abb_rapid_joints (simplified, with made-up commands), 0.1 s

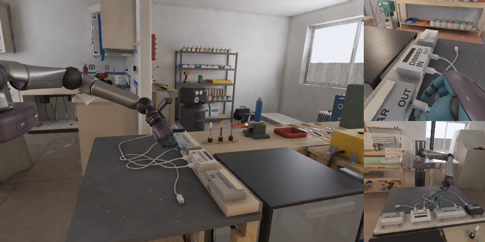R joints -58 94 -72 78 -134 -37 -69, 685 60 49, 57 -2 -82, -3 -100 0, 7, tips 17 32 124, 16 64 125, 7 45 63, -10 43 56, -22 42 51. Torso joints 790. Base. Camera 449 -810 394, 27 93 -25, 96 -27 3
MoveAbsJ [-57.7,93.7,-72.1,78.1,-134.3,-36.9,-69.3], v10, fine, tool0;
g_MoveTo 7.1;
Set_thumb [16.5,32.3,124.0];
Set_index [15.6,63.6,125.3];
Set_middle [6.6,45.3,63.0];
Set_ring [-10.3,43.0,55.9];
Set_little [-22.0,42.1,50.5];
Set_torso [789.6];
Set_base [0.0,0.0,0.0];

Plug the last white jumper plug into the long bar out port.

MoveAbsJ [-60.2,92.3,-69.7,83.7,-132.9,-31.8,-72.5], v300, fine, tool0;
g_MoveTo 8.8;
Set_thumb [15.5,29.3,124.0];
Set_index [15.6,64.1,125.3];
Set_middle [6.6,43.3,69.0];
Set_ring [-10.3,43.0,59.9];
Set_little [-21.0,39.1,53.5];
Set_base [-0.1,0.0,0.0];
